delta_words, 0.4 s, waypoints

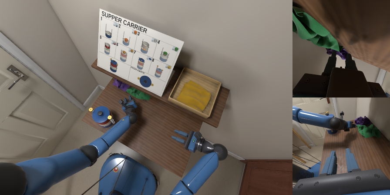R 178 813 126, -78 46 42, 47 0 88, 27. L -119 985 417, -19 54 82, -86 31 -40, 28. Base. Camera 1037, 2 92 40, 100 -2 0

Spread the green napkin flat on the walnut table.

R right 0 L down 12 near 5 tipnear 5 cw 13 tipleft 17 B500500500
